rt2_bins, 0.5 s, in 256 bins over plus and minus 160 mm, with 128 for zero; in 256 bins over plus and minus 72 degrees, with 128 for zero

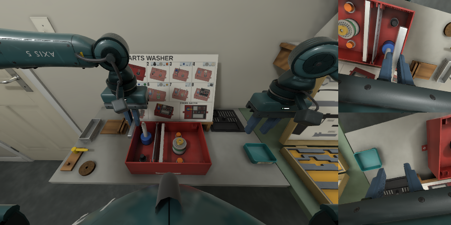R 339 -270 202, 1 -1 -100, 2 100 -1, 37. L 371 115 204, 1 0 -100, 1 100 0, 11. Base. Head 0 42. Camera 113 0 477, 74 0 -67, 0 -100 0

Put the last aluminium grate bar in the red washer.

0 128 128 128 128 128 128 169 111 32 124 128 128 128 255 128 128 128 128 128
